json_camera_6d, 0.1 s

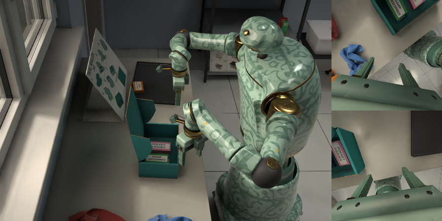R 52 -62 1785, -3 78 63, -1 -63 78, 83. L 88 167 1420, -4 77 64, 79 -37 50, 69. Base. Camera 1941, 4 -77 -63
{"right": {"position": [0.052, -0.062, 1.785], "rotation": [-0.999, -0.018, -0.027, -0.010, -0.629, 0.777], "gripper": 0.083}, "left": {"position": [0.088, 0.167, 1.420], "rotation": [-0.615, -0.521, 0.592, 0.788, -0.366, 0.495], "gripper": 0.069}, "base": [0.000, 0.000, 0.000]}

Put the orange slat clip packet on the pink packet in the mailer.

{"right": {"position": [0.019, -0.087, 1.821], "rotation": [-0.999, 0.002, -0.046, -0.037, -0.637, 0.770], "gripper": 0.088}, "left": {"position": [0.088, 0.167, 1.420], "rotation": [-0.615, -0.520, 0.593, 0.788, -0.366, 0.496], "gripper": 0.069}, "base": [0.000, 0.000, 0.000]}
